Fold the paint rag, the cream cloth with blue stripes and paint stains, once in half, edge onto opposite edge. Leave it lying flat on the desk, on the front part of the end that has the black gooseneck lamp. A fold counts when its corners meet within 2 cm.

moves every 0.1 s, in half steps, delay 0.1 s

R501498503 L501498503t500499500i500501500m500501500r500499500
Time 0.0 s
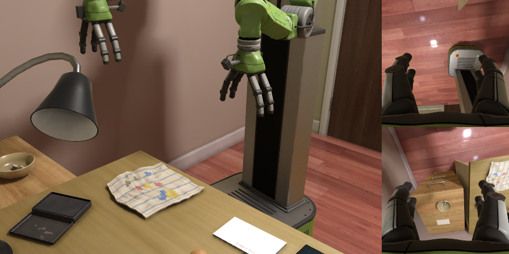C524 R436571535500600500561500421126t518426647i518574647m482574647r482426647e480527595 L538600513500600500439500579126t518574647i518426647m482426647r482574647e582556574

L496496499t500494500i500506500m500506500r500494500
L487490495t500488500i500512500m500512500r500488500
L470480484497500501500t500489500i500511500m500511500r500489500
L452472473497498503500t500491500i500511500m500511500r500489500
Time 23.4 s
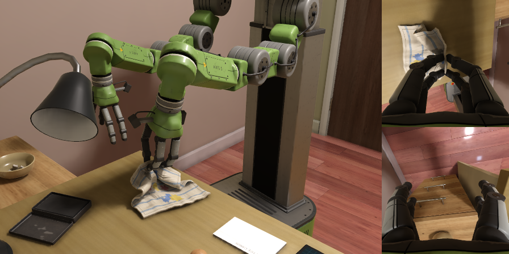C524 R436631535500600500561500421126t518426647i518574647m482574647r482426647e480587595 L479618462477597510450479584000t518507648i518492648m482493647r482506648e539574516

hold
hold
hold
hold
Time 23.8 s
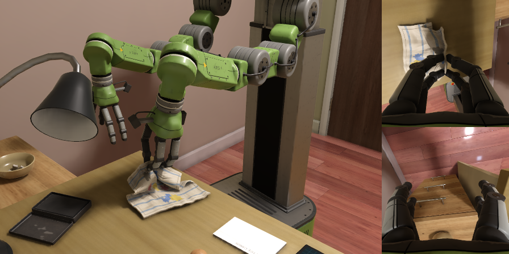C524 R435631535500600500561500421126t518426647i518574647m482574647r482426647e480587595 L479618462477597510450479584000t518507648i518492648m482493647r482506648e539574516

hold
hold
hold
hold
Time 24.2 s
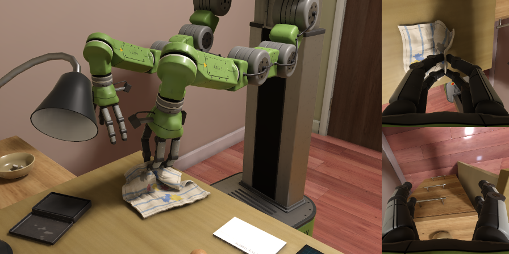C524 R435631535500600500561500421126t518426647i518574647m482574647r482426647e480587595 L479618462477597510450479584000t518507648i518492648m482493647r482506648e539574516

hold
hold
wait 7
L506496496
L512496490502500501500
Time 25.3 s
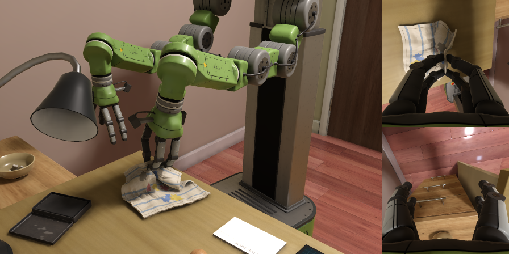C524 R435631535500600500561500421126t518426647i518574647m482574647r482426647e480587595 L480618462477597510450479584000t518507648i518492648m482493647r482506648e539574516

L522498476504502501500
L527500468
L532500461504504501500
L533502459506504502500
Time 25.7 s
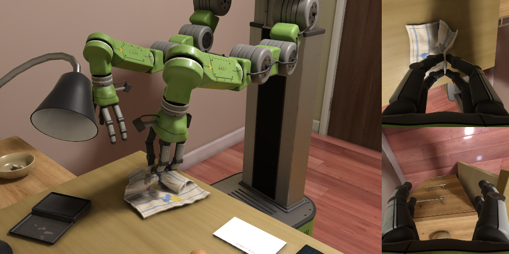C524 R435631535500600500561500421126t518426647i518574647m482574647r482426647e480587595 L484618456477596513451477584000t518507648i518492648m482493647r482506648e541570511

L533508457506504500500
L533512457504502500500
L531522463504502501500
L526532469504502501500
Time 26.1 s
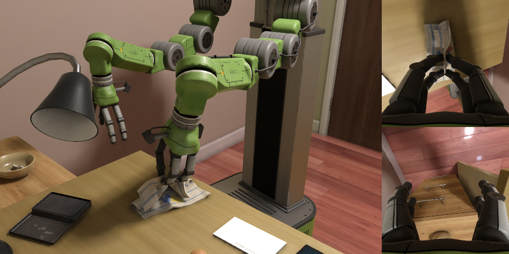C524 R435631535500600500561500421126t518426647i518574647m482574647r482426647e480587595 L490621447477596518453473584000t518507648i518492648m482493647r482505648e543564502

L517538483504504501500
L506538496
L502534507502502501500e497488492
L500524513e497502501
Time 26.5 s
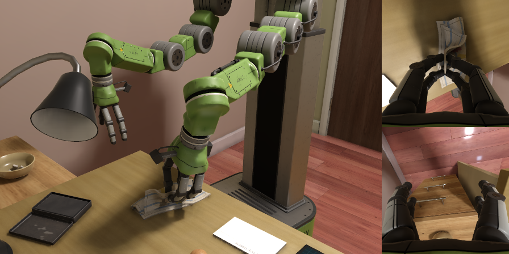C524 R435630535500600500561500421126t518426647i518574647m482574647r482426647e480588595 L493629443476595521455470584000t518507648i518492648m482493647r482505648e543559498

L500512511
L501502509499500502500
hold
hold
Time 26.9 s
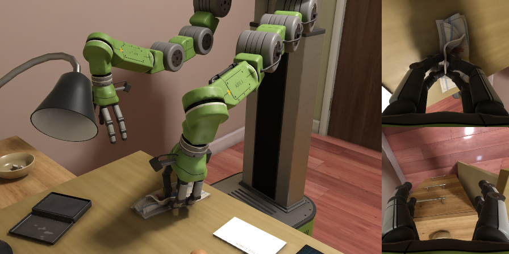C524 R436630535500600500561500421126t518426647i518574647m482574647r482426647e480588595 L492631443476595522456469584000t518507648i518492648m482493647r482505648e543560498

hold
L498492510498496495500
L494482515497492492500
Re499500497 L488470525492488486500e484506530
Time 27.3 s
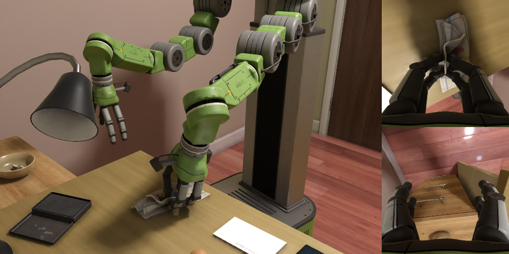C524 R436631535500600500561500421126t518426647i518574647m482574647r482426647e480588595 L492630444477595521454471584000t518507648i518492648m482493647r482505648e542559499

Re499502497 L483460534490484481500e480520542
Re499502497 L478456541487480478500e474522546
L476456542487478478500e469516542
L474464546487478478500e464512538
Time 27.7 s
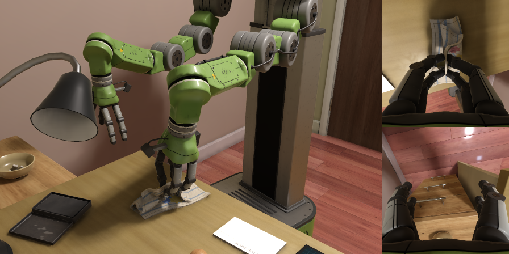C524 R435631535500600500561500421126t518426647i518574647m482574647r482426647e480588595 L489623450488599511441484579000t518507647i518492648m482493647r482506648e538563509

L470470546487480478500e461508535
L469478548488480476500m500546464e459502534
L470486546489480479500e459500529
L477490538491484484500e468498522
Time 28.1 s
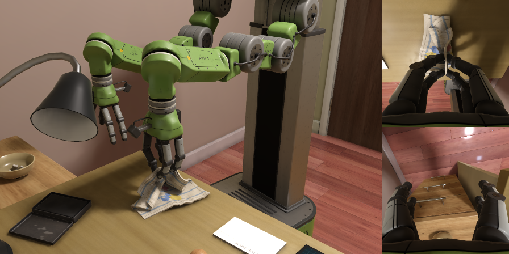C524 R436631535500600500561500421126t518426647i518574647m482574647r482426647e480588595 L483619458503600501429501570000t518507647i518492648m482493647r482506648e531565517

L485494529494490487500e475498514
Re498494499 L492496516e483502504
L497498507501498498500e490502498
Le495500496
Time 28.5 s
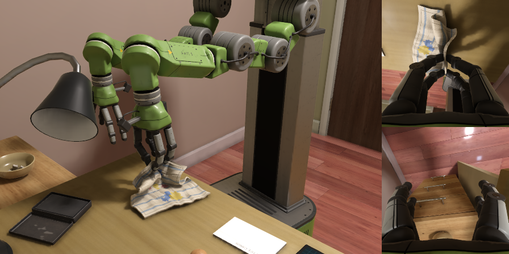C524 R435630535500600500561500421126t518426647i518574647m482574647r482426647e480588595 L480618463510599498425509565000t518507647i518492648m482493647r482506648e528565519

hold
hold
hold
L503496503
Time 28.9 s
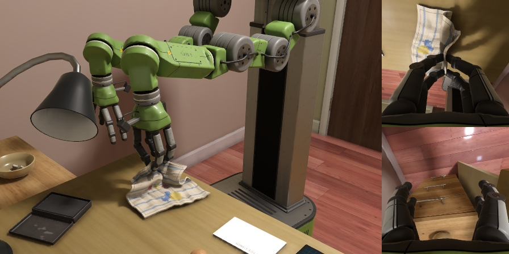C524 R435631535500600500561500421126t518426647i518574647m482574647r482426647e480588595 L480618463510600499425508565000t518507647i518492648m482493647r482506648e528565518

hold
hold
hold
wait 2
L499498508496496500500
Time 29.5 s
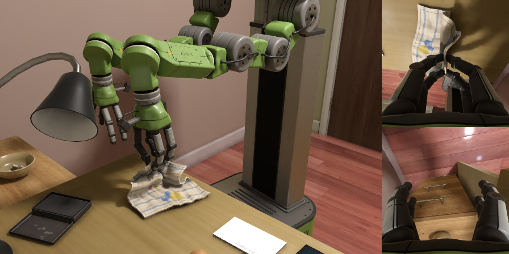C524 R435631535500600500561500421126t518426647i518574647m482574647r482426647e480588595 L480618463510600499425508565000t518507647i518492648m482493647r482506648e528565518

L497498514490490498500
L492500522484484498500
L488500527479480499500
L485504529477476498500
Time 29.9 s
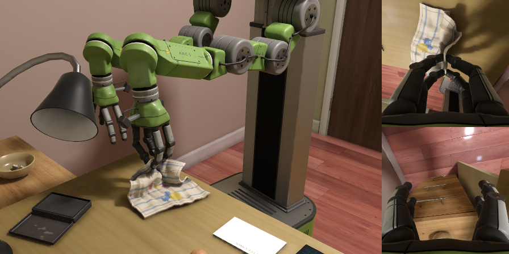C524 R435631535500600500561500421126t518426647i518574647m482574647r482426647e480588595 L478618466511599490419515556000t518507647i518492648m482493647r482506648e528570524

L485506529475476497500
L484510530474476496500
L483512528473474498500
L485514524475476499500
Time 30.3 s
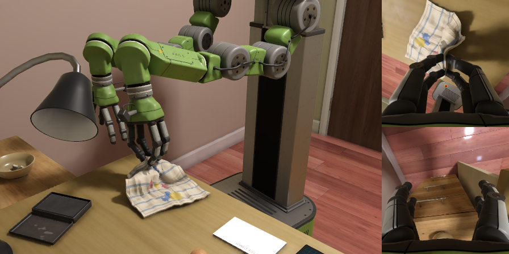C524 R435631535500600500561500421126t518426647i518574647m482574647r482426647e480588595 L476620470515596476411524540000t518507647i518492648m482493647r482505648e527574530

L488516521477478498500
Re498500499 L491514518482482497500e490502522
Re498502499 L494510511487486500500e492486514
Re498502499 L498506506e496486505
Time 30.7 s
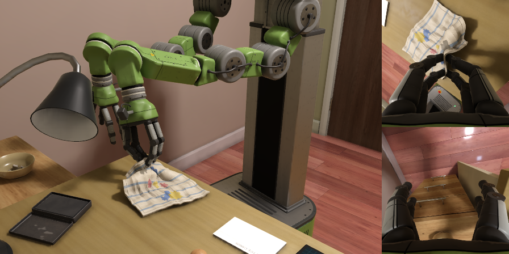C524 R435630535500600500561500421126t518426647i518574647m482574647r482426647e480588595 L473623473520591465407529522000t518507647i518492648m482494647r482504648e525577537

Re498504499 Le497494501
hold
hold
hold
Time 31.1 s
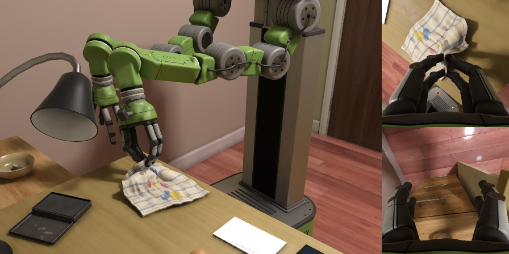C524 R435631535500600500561500421126t518426647i518574647m482574647r482426647e480589595 L473623474521591464407529521000t518507647i518492648m482494647r482504648e525576537

L505496498501504503500
L510494491503508508500
L515494482508514514500
L520496475513518518500
L524496471516522521500
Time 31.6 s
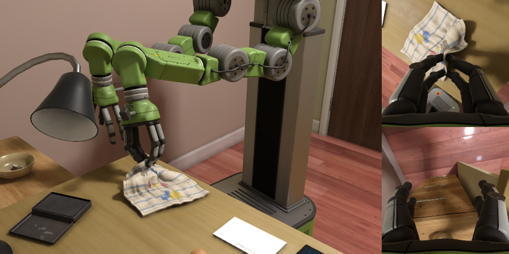C524 R435631535500600500561500421126t518426647i518574647m482574647r482426647e480589595 L474623471512593467407522528000t518507647i518492648m482494647r482504648e530579535

L527496468518524522500
L527496468517526523500
L525498467517526523500
L525500467517526523500
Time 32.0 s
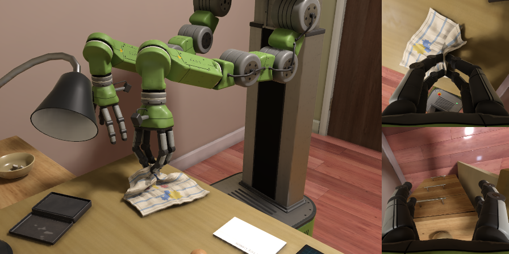C524 R435631535500600500561500421126t518426647i518574647m482574647r482426647e480589595 L479623464493597478411504546000t518507647i518492648m482494647r482504648e538581530

L525502467517524523500
L525504467517524523500
L525506467517526523500
L526508469517526523500
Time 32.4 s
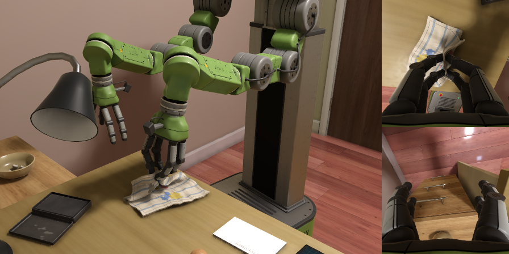C524 R435631535500600500561500421126t518426647i518574647m482574647r482426647e480589595 L483624457475596493421484560000t518507647i518492648m482494647r482504648e545580522

L525508469516526525500
L525512469514526525500
L524514471515524523500
L523516472517524523500
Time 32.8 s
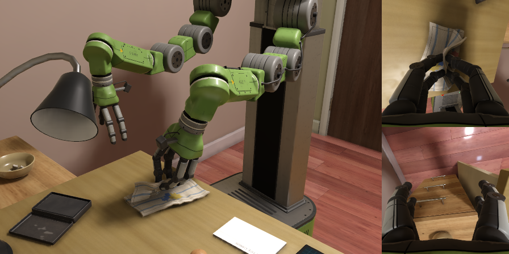C524 R436631535500600500561500421126t518426647i518574647m482574647r482426647e480589595 L487626451459591510438465570000t518507647i518492648m482494647r482504648e550577511

Re498492499 L521516472517524523500e514474435
Re498490499 L520516475514522520500e511472438
L518514481511518517500
L512510492507512511500
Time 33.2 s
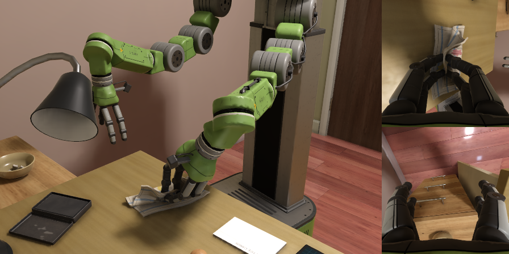C524 R436631535500600500561500421126t518426647i518574647m482574647r482426647e480588595 L491629445449582527456448574000t518507647i518492648m482494647r482504648e552571499

L507504498503506508500
hold
hold
L502498505
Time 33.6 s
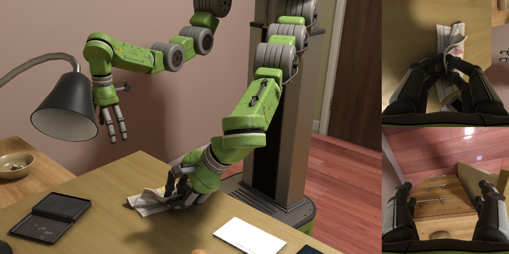C524 R435631535500600500561500421126t518426647i518574647m482574647r482426647e480588595 L492631444447578532462444574000t518507647i518492648m482494647r482504648e552567496

hold
hold
hold
L502498507500502500500
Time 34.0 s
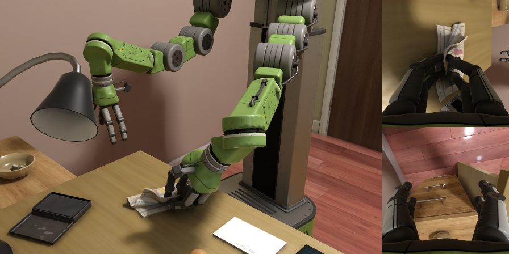C524 R435631535500600500561500421126t518426647i518574647m482574647r482426647e480588595 L492631444447578531462444574000t518507647i518492648m482494647r482504648e552567496

hold
L502496507t501468478i500546464m500542467r500457465
L501494509t501481488i500531480m500527482r500472481e500516504
L500492511t500501497i500505494m500502496r500499495e502528507
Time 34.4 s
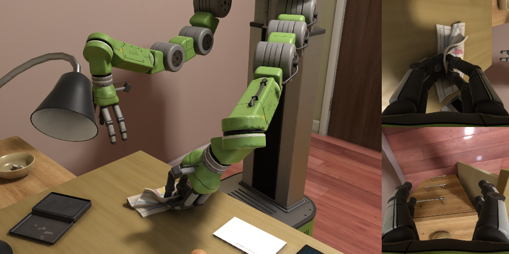C524 R435631535500600500561500421126t518426647i518574647m482574647r482426647e480588595 L492631444447578532462444574000t518507647i518492648m482494647r482504648e552567495

L500494513t500511499i500491498m500488500r500513499e501530509
L500494511t500512500i500489499m500486501r500514500e500520506
L500492511i500488501m500486501r500513500e499512504
L500492511t500503501i500495501m500495501r500505501
